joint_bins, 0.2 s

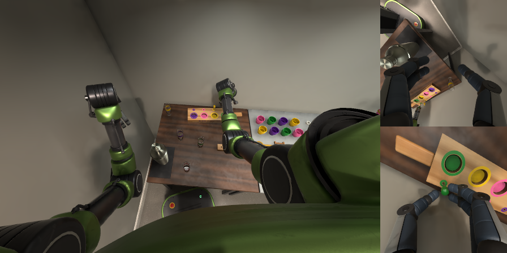R joints 15 27 67 -36 -73 -115, 644 -434 91, 5 -2 -100, -26 97 -3, 17, tips 0 -18 145, 12 16 147, -12 17 147. L joints -8 19 125 -22 -107 -160, 536 199 322, 0 0 -100, 90 43 0, 56, tips 0 37 146, 12 -35 146, -12 -35 146. Torso joints 716. Base. Head -15 60. Camera 100 -19 884, 48 -13 -87, -27 -96 0

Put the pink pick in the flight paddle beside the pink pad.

130 110 164 132 114 114 46 128 128 128 128 128 128 128 128 128 128 128 128 128 128 128 113 128 128 128 128 128 128 128 128 128 128 128 128 128 128 128
